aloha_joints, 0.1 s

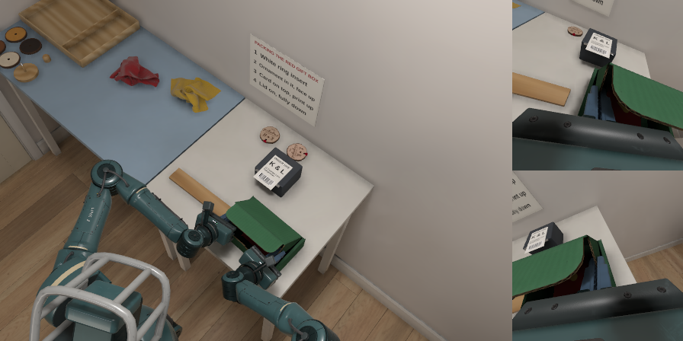R joints 120 21 -125 125 -140 77 128, 507 -84 914, 87 -5 -49, -11 -99 -8, 2. L joints 94 35 -100 125 -152 87 103, 515 100 910, 86 2 -50, 8 -99 9, 2. Torso joints 266. Base. Camera 60 -347 2215, 40 33 -85, 66 -76 2
[1.637, 0.619, -1.737, 2.186, -2.647, 1.518, 1.803, 0.02, 2.100, 0.364, -2.188, 2.175, -2.439, 1.349, 2.226, 0.02, 0.266, 0.000, 0.000, 0.000]

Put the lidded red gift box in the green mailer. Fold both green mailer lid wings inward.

[1.715, 0.566, -1.980, 2.227, -2.855, 1.534, 2.024, 0.03, 2.021, 0.307, -2.272, 2.215, -2.663, 1.496, 2.379, 0.03, 0.267, 0.000, 0.000, 0.000]
